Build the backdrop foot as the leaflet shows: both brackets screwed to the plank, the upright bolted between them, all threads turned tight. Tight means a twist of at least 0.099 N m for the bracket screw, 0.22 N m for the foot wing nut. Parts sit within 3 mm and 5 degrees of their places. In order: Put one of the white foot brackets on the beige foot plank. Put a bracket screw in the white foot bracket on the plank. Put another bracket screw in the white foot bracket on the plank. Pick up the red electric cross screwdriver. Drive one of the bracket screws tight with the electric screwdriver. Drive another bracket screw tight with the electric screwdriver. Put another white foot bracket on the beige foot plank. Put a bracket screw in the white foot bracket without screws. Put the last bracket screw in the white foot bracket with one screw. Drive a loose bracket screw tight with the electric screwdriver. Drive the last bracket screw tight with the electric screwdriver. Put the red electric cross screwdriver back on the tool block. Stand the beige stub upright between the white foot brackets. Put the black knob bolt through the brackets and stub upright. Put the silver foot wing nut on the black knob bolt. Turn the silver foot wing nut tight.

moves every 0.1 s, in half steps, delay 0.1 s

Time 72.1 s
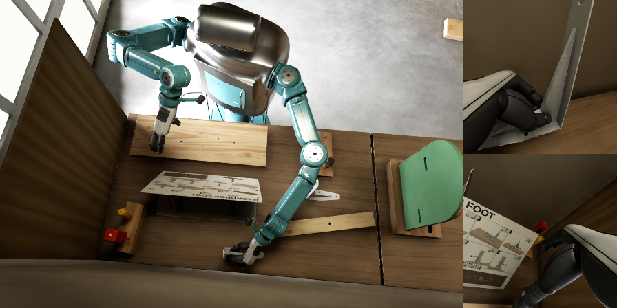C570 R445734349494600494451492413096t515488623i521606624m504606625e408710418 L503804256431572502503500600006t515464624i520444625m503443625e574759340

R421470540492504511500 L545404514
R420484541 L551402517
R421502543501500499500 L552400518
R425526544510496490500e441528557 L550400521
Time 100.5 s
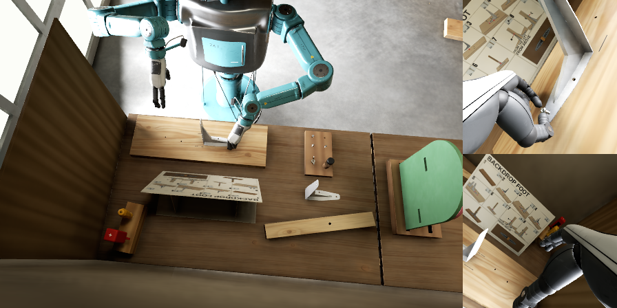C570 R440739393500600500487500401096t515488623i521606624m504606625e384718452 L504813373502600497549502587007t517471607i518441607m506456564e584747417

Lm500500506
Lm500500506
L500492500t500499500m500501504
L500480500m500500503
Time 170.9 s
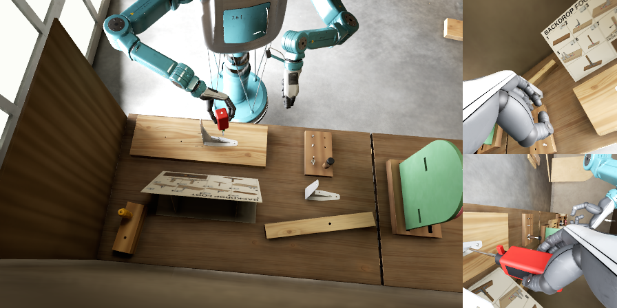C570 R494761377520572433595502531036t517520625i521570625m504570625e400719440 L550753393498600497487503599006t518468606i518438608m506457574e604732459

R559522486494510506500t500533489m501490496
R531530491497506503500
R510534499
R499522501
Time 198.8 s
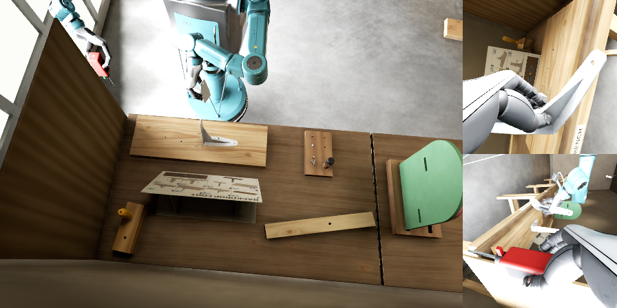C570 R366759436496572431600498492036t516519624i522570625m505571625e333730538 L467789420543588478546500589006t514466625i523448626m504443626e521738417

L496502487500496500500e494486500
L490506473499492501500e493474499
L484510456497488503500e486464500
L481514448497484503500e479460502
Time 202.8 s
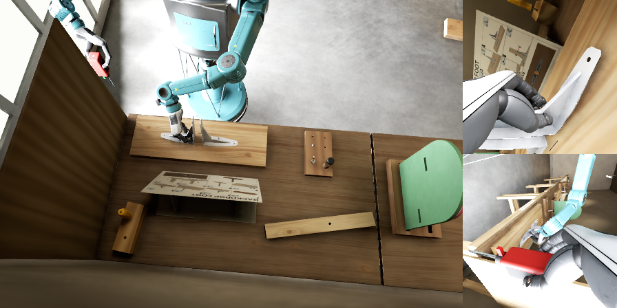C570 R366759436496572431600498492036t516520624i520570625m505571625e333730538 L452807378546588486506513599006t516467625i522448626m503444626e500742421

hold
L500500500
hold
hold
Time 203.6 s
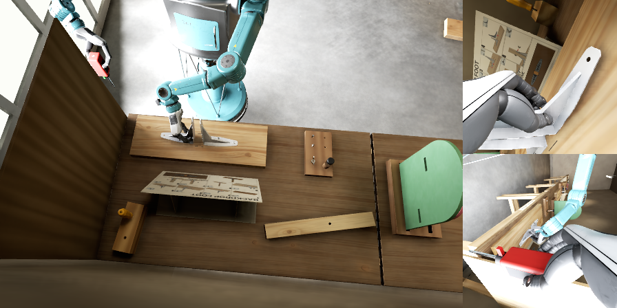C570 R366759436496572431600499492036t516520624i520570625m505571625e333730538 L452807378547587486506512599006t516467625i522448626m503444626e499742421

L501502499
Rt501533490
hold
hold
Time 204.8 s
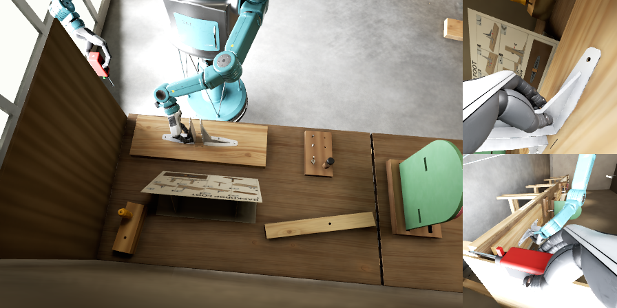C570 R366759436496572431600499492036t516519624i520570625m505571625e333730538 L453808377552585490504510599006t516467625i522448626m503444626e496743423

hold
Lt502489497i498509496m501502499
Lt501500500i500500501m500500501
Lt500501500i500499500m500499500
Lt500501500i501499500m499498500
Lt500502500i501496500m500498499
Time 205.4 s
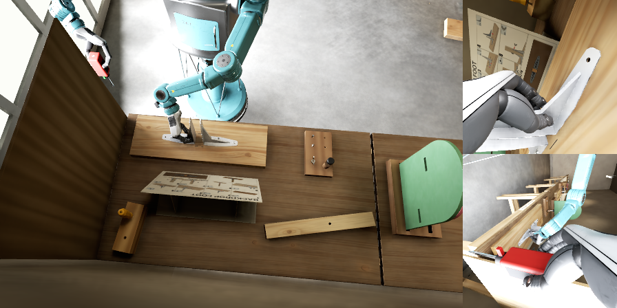C570 R366759436496572431600498492036t516519624i520570625m505571625e333730538 L453808377552585490504510599009t515469625i522446627m503444627e496744423

Lt501502500i500496500m500497500
Lt501506499i501486499m500491499
Lt500507499i500482498m500491500
Lt500504499i499486498
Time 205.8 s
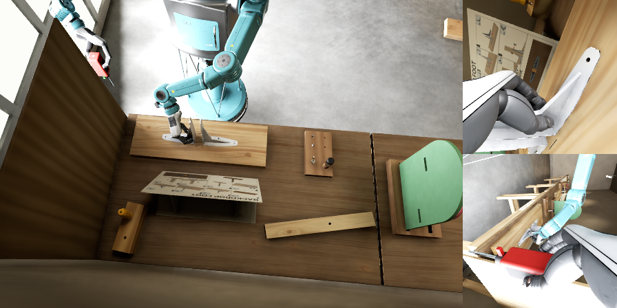C570 R366759436496572431600499492036t516519624i520570625m505571625e333730538 L453809377552585490504509599019t516473625i522441627m503438625e496744423

Lt499499500i499495499m501498500
hold
Lt500497500i500503500
Lt500498500
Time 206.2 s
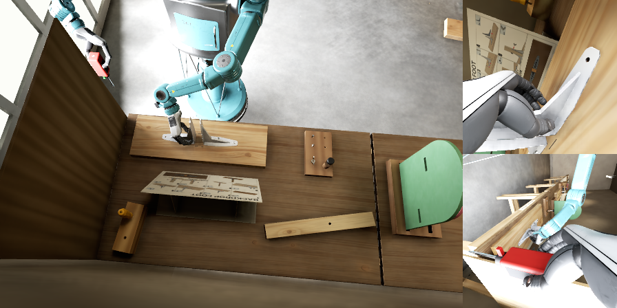C570 R366759436496572431600499492036t516519624i520570625m505571625e333730538 L453809377552585490504510599027t515475624i521432625m504434625e496744423

hold
hold
L489482503
L477462506e489498503
L465444507e484500507
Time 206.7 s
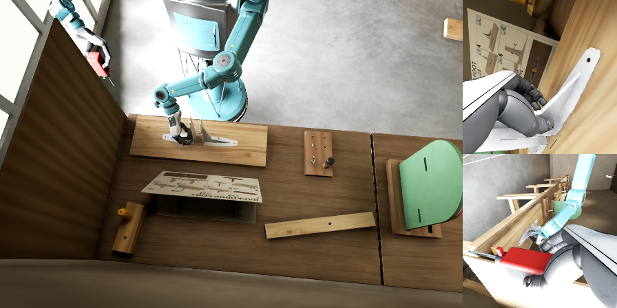C570 R366759436496572431600499492036t516519624i520570625m505571625e333730538 L452807378552585490504510599024t515473624i522434625m504434625e495743423

L463440509e477500509
L470450507e479500510
L482468504
L492486500
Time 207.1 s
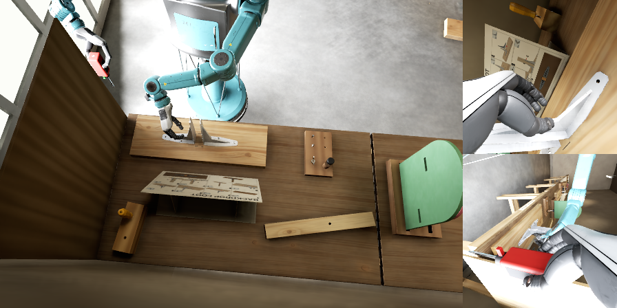C570 R366759436496572431600499492036t516519624i520570625m505571625e333730538 L445796379552585490504509599024t515473624i522434625m504434625e491743425

L497496500
hold
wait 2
Lt500504501i499494502m500504498
Lt500516502i498481503m501516486
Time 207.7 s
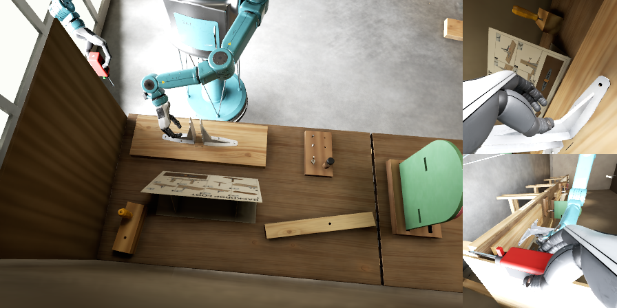C570 R366759436496572431600499492036t516519624i520570625m505571625e333730538 L444794379552585490504510599024t515473624i522434625m504434625e490743425

Lt500529501i496472501m501523467
Lt500531499i495468497m501517460
Lt500526497i496478496m501507468
Lm501502483
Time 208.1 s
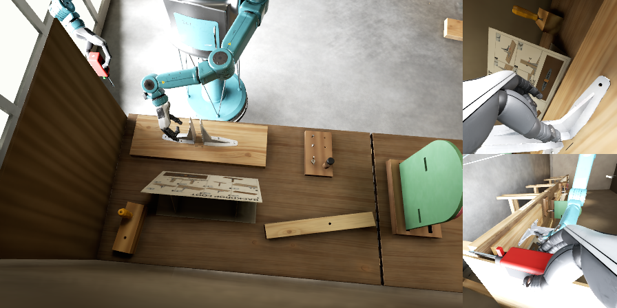C570 R366759436496572431600499492036t516519624i520570625m505571625e333730538 L444794379552585490504510599052t515498626i518406627m505456595e490743425

Lm501502493
Ri500479494m499489497 Lm500500495
L500494497499502499500t500497501i499503501m500499496
L501470490492506500500t500491501i499508501
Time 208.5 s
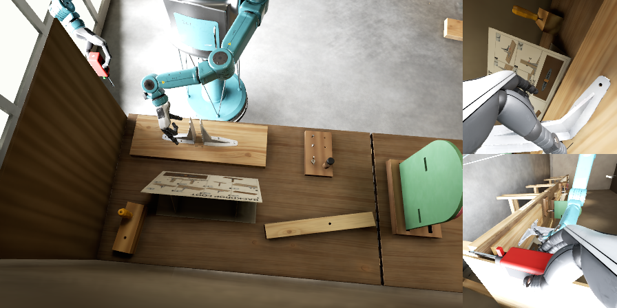C570 R366759436496572431600499492036t516519624i520570625m505571625e333730538 L444794379552585490504510599071t515512623i516395624m506458577e490743425

L504440479486510500500t500486501i499512501
L506416469480512500500t500487500i500512500
L507404465476514499500t500490495i500512492
L505400463476516499500t500490489i500512486
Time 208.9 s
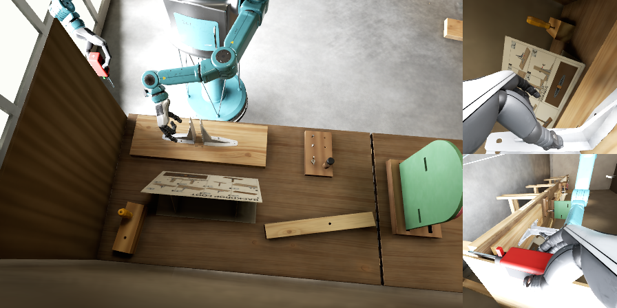C570 R366759436496572431600498492036t515520624i521570625m504571625e333730538 L445783375551583478511519598052t515499624i515407625m506457574e494737423

L508402463476516499500t501489483i501511483e532444490
L520404463476518502500t501491486i502509489
L535410467479520502500t501489491i502510495
L565434477487522504500t500489497i501510499
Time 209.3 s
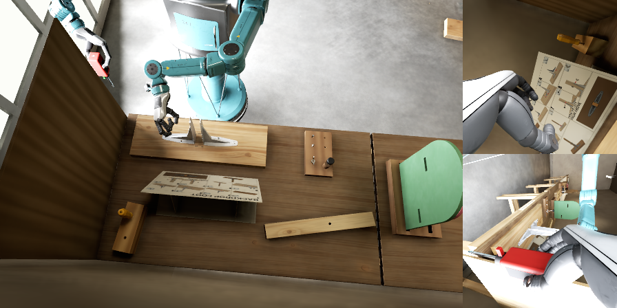C570 R366759436496572431600498492036t515520624i521570625m504571625e333730538 L446761366547577457523536590031t516486610i516423609m506457574e502726420

L590466488497524506500t501489499i501512500e634476487
L603502501507520507500t501491500i500505500
L603530512514516508500i501505500
L598544518518514507500t500496500i500504500
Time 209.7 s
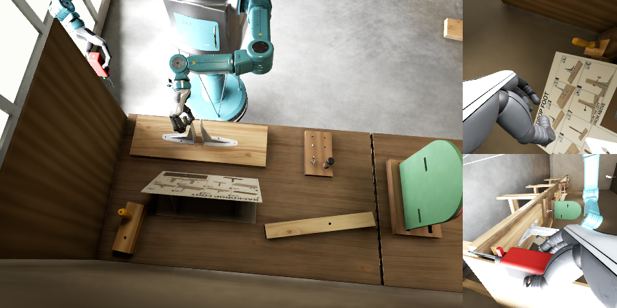C570 R366759436496572431600498493036t515520624i521570625m504571625e333730538 L463753363536577447535541584013t517473607i517435608m506457574e528721418

L595552521520512506500t500501500i500502500e612520526
L595554521520512506500t500501498i501506498m500500498e608520536
L595554521520512506500t500499500i500501500m500499500e606520546
L595554521521512504500t500499499i500502499
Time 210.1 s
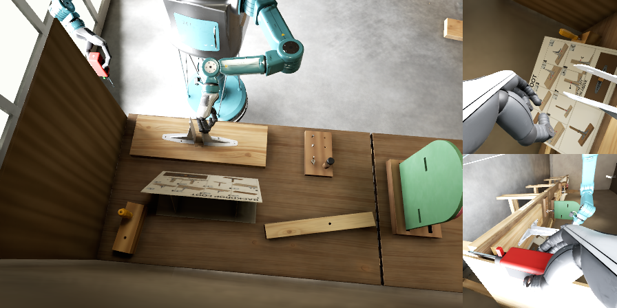C570 R366759436496572431600498493036t515520624i521570625m504571625e333730538 L486765368526586456543530585008t517471606i518439607m506457573e559727426

L592554521523510506500t501494498i501505498m500500498
L593554519521510507500t500499500i500499500m500500501
L593554519520512506500t500497499i500503499m500500499
L595552521520512506500t500501502i499497502m500500502
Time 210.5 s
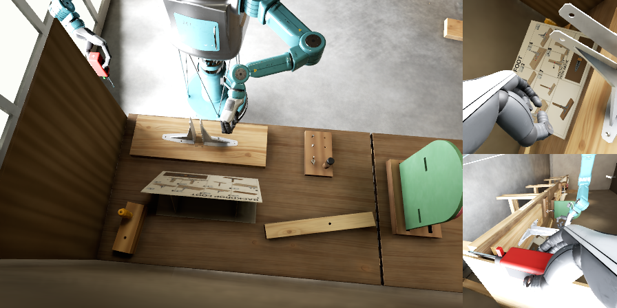C570 R366759436496572431600498492036t515520624i521570625m504571625e333730538 L504775372520592466549520585003t518467605i519442606m506456572e574731436

L593554522520512506500t500500501
L593554519520512506500
L593554519520512506500
L593554519520512506500
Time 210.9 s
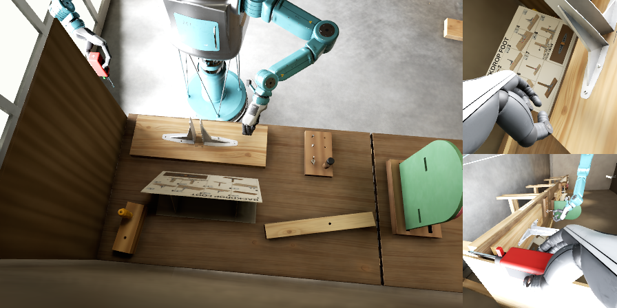C570 R366759436496572431600498492036t515520624i521570625m504571625e333730538 L524787377514597478556510582005t518467606i518439608m506457574e587733452

L595552518518514507500
L599548517517514506500
L602544514516516504500
L602538511513518504500
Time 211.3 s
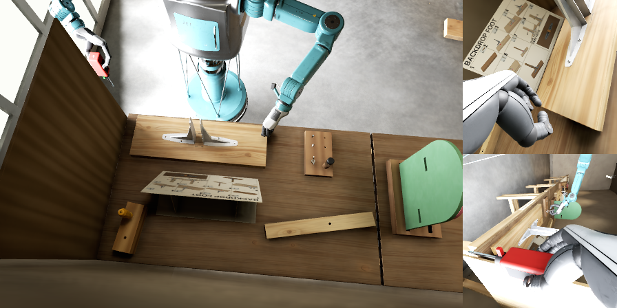C570 R366759436496572431600498492036t515520624i521570625m504571625e333730538 L544798381508599491563502577005t518467606i518439608m506456574e593734463

L605532508510520504500
L608526505507524504500
L606520501506524503500
L606518498504524504500
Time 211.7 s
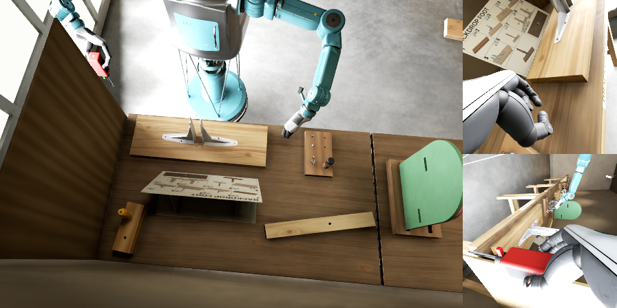C570 R366759436496572431600498492036t515520624i521570625m504571625e333730538 L567806383504600498574499567005t518467606i518439608m506456574e594735465

L603516498503524506500
L586512498501522504500e471510449
L565508497500516500500
L537502497
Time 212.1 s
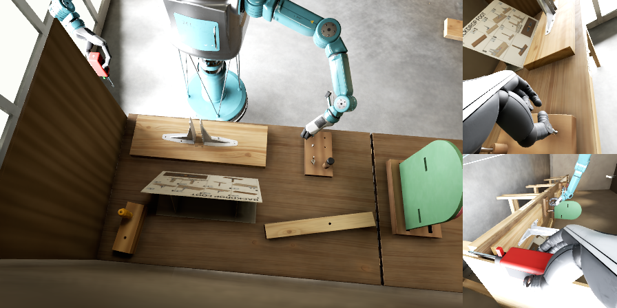C570 R366759436496572431600499492036t515520624i521570625m504571625e333730538 L588809383499600500584501554005t518467606i518439608m506456574e590737456

L513504501501502499500
L503500500
hold
L500502500
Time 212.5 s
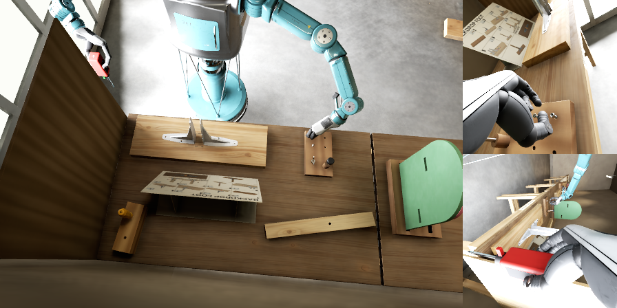C570 R366759436496572431600499492036t515520624i521570625m504571625e333730538 L592809383499600500586501551005t518467606i518439608m506456574e587739452

L500518500
L500536500
L500536500
L500528500
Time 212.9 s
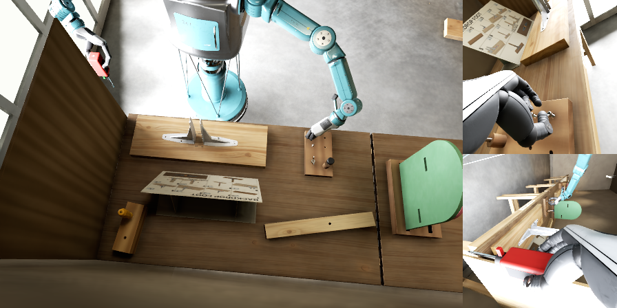C570 R366759436496572431600499492036t515520624i521570625m504571625e333730538 L592813383500600500586500551005t518467606i518439608m506456574e586740451

L500514500
hold
hold
Lt500497500i501503500
Lt500495500i501505500
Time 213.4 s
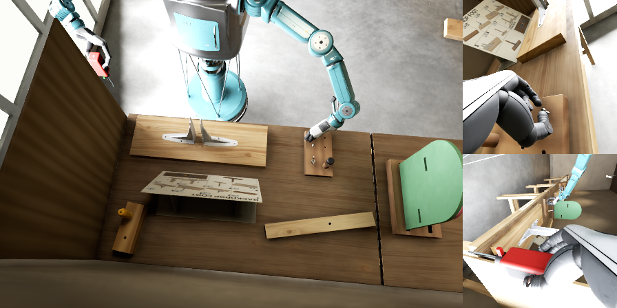C570 R366759436496572431600499492036t515520624i521570625m504571625e333730538 L592817383500600500586500551005t518467606i518439608m506456574e585742450

Li501505500
Li500505500
Li500505500
Lt500502499i500502498
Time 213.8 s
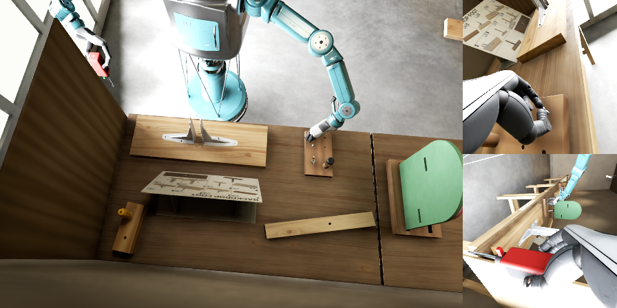C570 R366759436496572431600498492036t515520624i521570625m504571625e333730538 L592817383500600500586500551000t518463607i519444609m506457574e585742450

L500502500501500499500t501500498i501503497m500500497
Lt501499498
Lt500496498i500503499m500500497
Lt500495498m500500497
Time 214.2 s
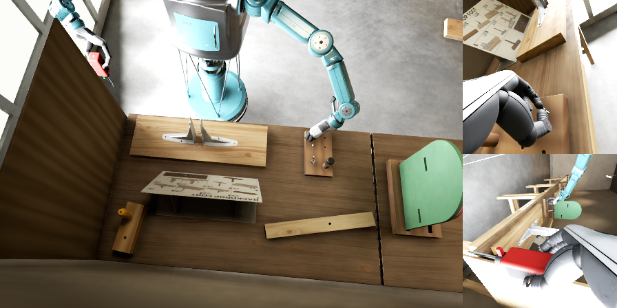C570 R366759436496572431600499492036t515520624i521570625m504571625e333730538 L592817383500600500586499551000t518465606i519446607m506456572e585742450

Lt500494498i500504499m500500497
L500496500m500500497
L500478500t500494497i501505498m500500497
L497458500t500493497i501506497m500500497
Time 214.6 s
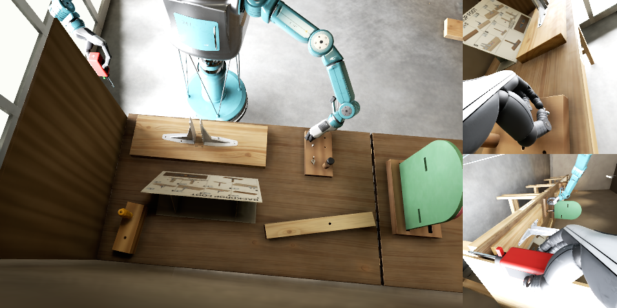C570 R366759436496572431600499492036t515520624i521570625m504571625e333730538 L592816383500600501586499551000t518464606i519445608m506456568e585742450

L475452509500494497500i501507497m500500497
L446458517497490494500
L421474526496486493500t501495498i501506497m500500497
L404488529497482492500t501493497i501507496m500499498
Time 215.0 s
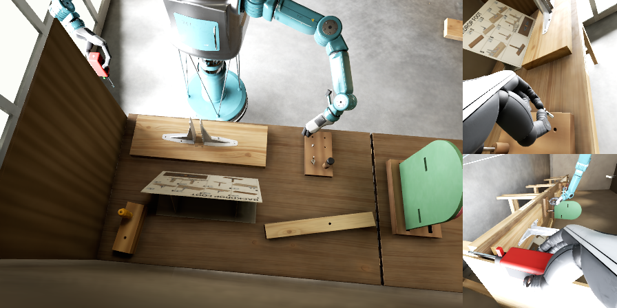C570 R366759436496572431600498492036t515520624i521570625m504571625e333730538 L582807386505600499582497557000t517464606i519446609m506456565e593735463

L393494529497480492500m500499498
L388494530494482492500
L388494530494482494500
L388492530494482494500
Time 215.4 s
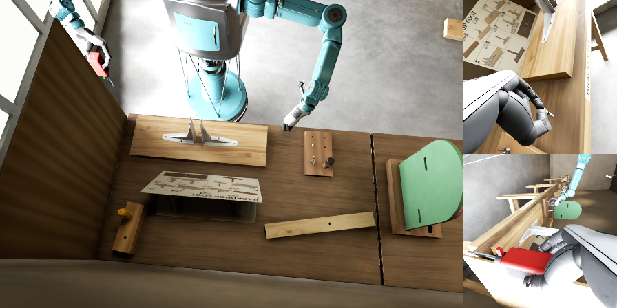C570 R366759436496572431600499492036t515520624i521570625m504571625e333730538 L562806391511599497574493567000t518464606i519446609m506455563e596734471

L388492525494484497500
L390492520493488501500
L390492517490490504500
L390490515489490506500
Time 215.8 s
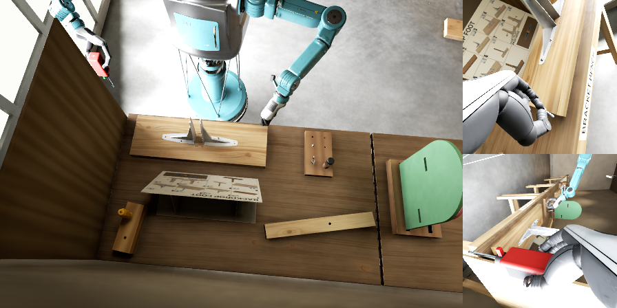C570 R366759436496572431600499492036t515520624i521570625m504571625e333730538 L536804397513599492566497575000t518464606i519446609m506455563e595734467

L391490510489494509500
L393490506489496511500
L394488502487498516500e466512438
L393488500486502517500
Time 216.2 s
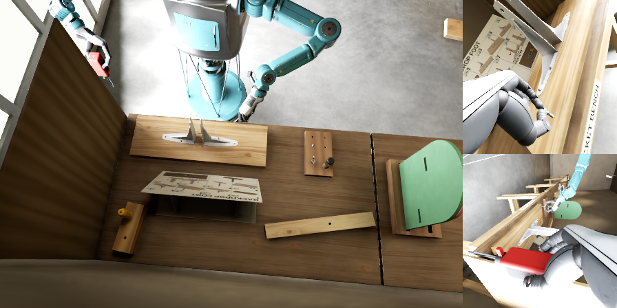C570 R366759436496572431600499492036t515520624i521570625m504571625e333730538 L512801398506599484563509577000t518464606i519446609m506455563e589737454

L393486498485504518500
L393488498485504518500t500495497i501506496
L392486495483504520500t500497498i501504497
L392486495483504520500m500500501
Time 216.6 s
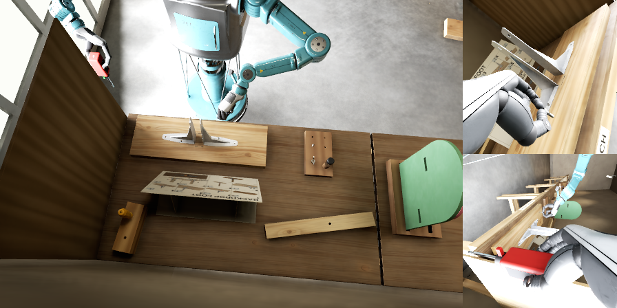C570 R366759436496572431600499492036t515520624i521570625m504571625e333730538 L491799397494596474564524574000t518464606i519446609m506455563e581741444

L395488495485504518500e432534447
L394488493486502517500t501495497i501505497e423532447
Ri499478493m501488495 L394490488493500513500t501496498i501504498e414528448
L392492481500498508500i501503498e401522450
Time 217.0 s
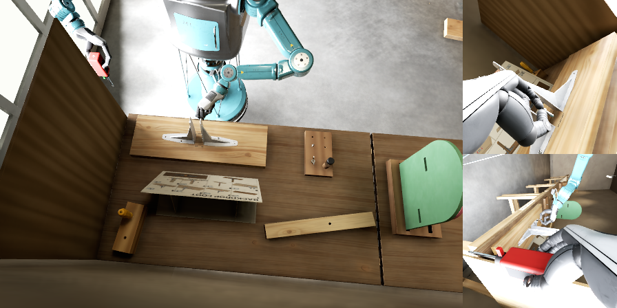C570 R366759436496572431600499492036t515520624i521570625m504571625e333730538 L467796395481592465561539569000t518464606i519446608m506455564e566749432

L394494471511492500500m500500501
L398496464521488493500i500504498
L409496461527488487500t500495497i500505497
L421498461530488484500i501505497m500500499
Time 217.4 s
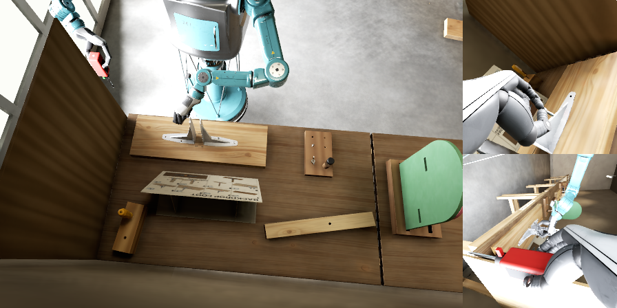C570 R366759436496572431600499492036t515519624i521570625m505571625e333730538 L443795388487596477556527578000t518464606i519446608m507455564e537750420

L428498459532486484500t500494497i501506497
L432502461531486486500t500493497i501506496
L448520471523490489500
L467542482513494493500t501493497e438504509
